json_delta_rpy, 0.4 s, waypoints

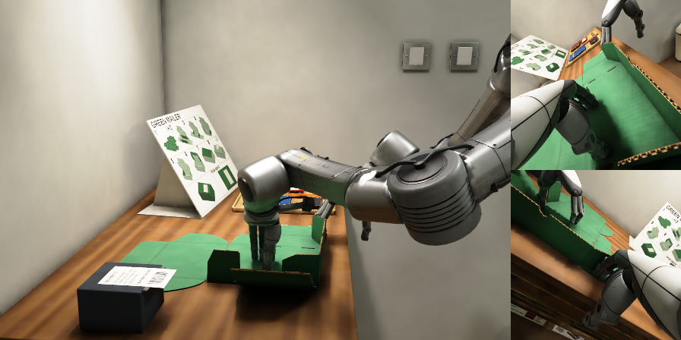R 489 -161 21, 1 0 -100, 100 -4 1, 80, tips 11 3 134, 25 99 135, 6 99 136, -11 100 131. L 650 35 18, 1 -1 -100, -13 99 -1, 80, tips 11 -2 134, 25 -98 136, 6 -98 135, -11 -100 132. Base. Camera 538 1118 463, 12 -97 -22, -99 -13 -1

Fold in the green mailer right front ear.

{"right": {"position": {"x": 40.2, "y": 26.9, "z": -0.1}, "rotation": {"roll": 0.0, "pitch": -0.1, "yaw": 0.0}, "thumb": {"thumb_x": -0.1, "thumb_y": 0.5, "thumb_z": 0.0}, "middle": {"middle_x": 0.0, "middle_y": 0.0, "middle_z": 0.3}, "ring": {"ring_x": 0.0, "ring_y": -0.7, "ring_z": 0.0}}, "left": {"position": {"x": -0.6, "y": 1.9, "z": -10.8}, "rotation": {"roll": 0.4, "pitch": 0.4, "yaw": -0.1}, "grip": 0.78, "thumb": {"thumb_x": 0.0, "thumb_y": -0.9, "thumb_z": 0.1}, "index": {"index_x": -0.1, "index_y": -2.4, "index_z": 0.0}, "middle": {"middle_x": 1.0, "middle_y": -3.0, "middle_z": 2.0}, "ring": {"ring_x": 0.0, "ring_y": 0.2, "ring_z": 0.0}}, "base": {"forward": 0.1, "left": 0.0, "turn_left": 0.0}}
